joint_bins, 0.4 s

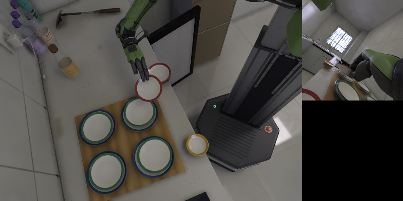R joints -41 62 57 87 42, 240 -463 532, 51 53 -67, 47 48 74, 0, tips 15 41 124, 22 54 126, 6 53 126, -10 43 56. Torso joints 792. Base. Camera 570 -157 1254, -31 -29 -90, -48 87 -11

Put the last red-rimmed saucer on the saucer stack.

88 140 118 163 99 0 128 128 128 128 128 128 128 128 128 128 128 128 128 128 128 128
